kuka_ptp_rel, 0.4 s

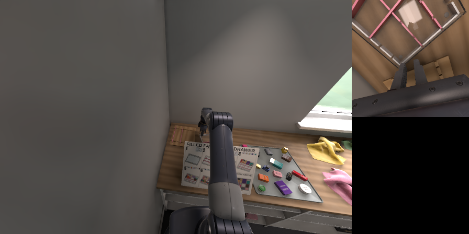R joints 7 73 42 0 65 103, 691 -78 87, 1 0 -100, -94 34 -1, 18. Torso joints 589. Base. Camera 27 152 825, 77 -1 -64, -1 -100 0

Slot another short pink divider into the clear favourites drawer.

PTP_REL {A1 -5.23, A2 0.47, A3 -1.47, A4 -0.12, A5 1.05, A6 -26.94}
